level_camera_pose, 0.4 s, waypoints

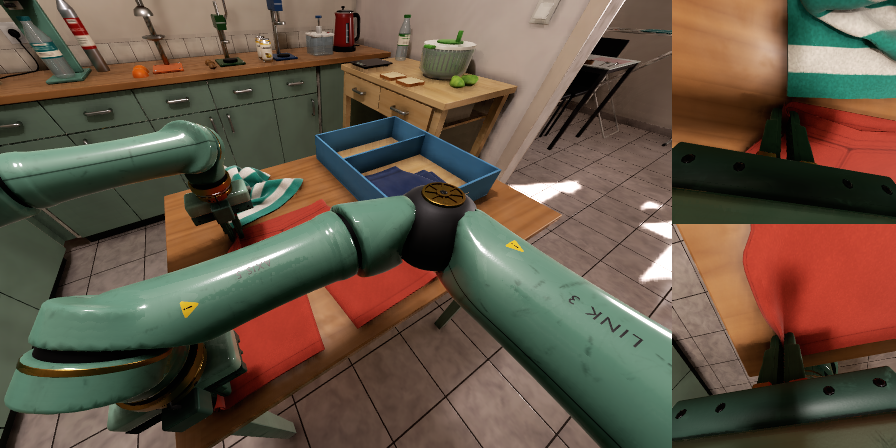R -164 385 53, 0 100 0, 87 0 49, 4. L -230 384 342, 0 100 0, 88 0 48, 8. Base. Head 3 46. Camera 399, 0 72 70, 100 0 0
R459596263500600500587500549004 L443596336500600500588500548008 B500500500 E500500

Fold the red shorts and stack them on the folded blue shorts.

R460593264498600498587503549003 L443594336498600500588502548008
